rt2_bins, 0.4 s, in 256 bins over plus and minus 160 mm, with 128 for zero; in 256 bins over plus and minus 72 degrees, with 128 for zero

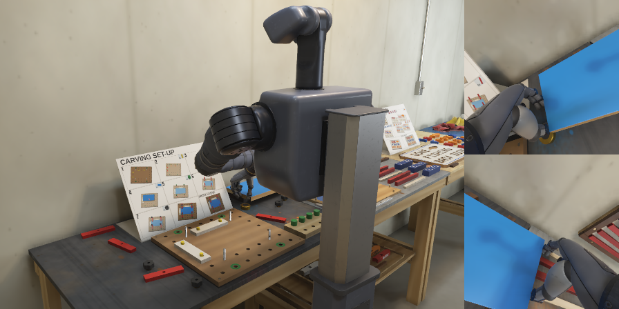R 621 -422 27, -1 6 -100, 100 3 -1, 81, tips 11 -1 124, 21 96 125, 7 96 125, -10 40 66, -21 40 59. L 547 -154 25, 1 -6 -100, -96 -29 1, 34, tips 13 -22 124, 23 -71 125, 6 -71 126, -10 -40 66, -21 -39 60. Base. Camera -701 762 628, 79 -55 -26, -57 -82 0

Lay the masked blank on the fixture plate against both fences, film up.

0 128 128 143 128 128 128 30 131 127 128 129 128 129 128 128 128 128 128 128 128 128 128 128 128 142 128 128 128 164 129 129 128 128 128 128 128 128 128 128 128 128 128 128 128 128 128 128
